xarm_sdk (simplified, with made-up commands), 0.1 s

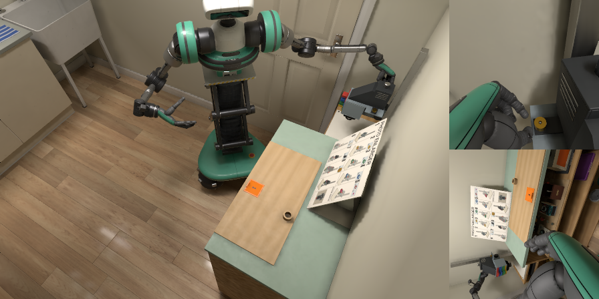R 346 -249 1103, -22 96 16, 71 27 -65, 96, tips 15 -12 123, 21 106 124, 4 106 125, -13 107 122, -28 104 102. L 260 798 955, 46 -17 -87, -42 -91 -4, 4, tips 12 -34 123, 15 -63 125, 6 -43 74, -10 -40 66, -21 -39 60. Base. Camera 1292 -203 2064, -59 7 -81, 17 98 -4
right.set_servo_cartesian([346.0, -248.9, 1103.4, -76.3, -47.8, 2.5])
right.set_gripper_position(850)
right.move_thumb(14.9, -12.1, 123.0)
right.move_index(21.1, 105.7, 124.2)
right.move_middle(3.9, 106.3, 125.3)
right.move_ring(-12.5, 106.7, 121.6)
right.move_little(-28.2, 104.4, 102.2)
left.set_servo_cartesian([260.0, 798.4, 955.4, -177.4, -29.0, -26.2])
left.set_gripper_position(39)
left.move_thumb(12.4, -33.9, 122.6)
left.move_index(15.2, -63.3, 124.9)
left.move_middle(6.1, -43.3, 74.4)
left.move_ring(-9.8, -39.9, 65.6)
left.move_little(-21.0, -38.7, 59.8)
base.move(0.0, 0.0, 0.0)

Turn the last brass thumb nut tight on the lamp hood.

right.set_servo_cartesian([346.5, -249.6, 1103.1, -76.2, -47.8, 2.4])
right.move_thumb(14.9, -12.0, 123.1)
right.move_index(21.1, 105.6, 124.3)
left.set_servo_cartesian([260.3, 797.7, 955.6, -177.4, -29.0, -26.2])
left.set_gripper_position(76)
left.move_thumb(14.7, -29.7, 124.2)
left.move_index(14.6, -63.9, 124.9)
left.move_middle(6.0, -43.2, 74.0)
left.move_ring(-9.8, -40.0, 64.7)
left.move_little(-21.2, -39.1, 59.4)
base.move(0.3, -0.2, 0.0)
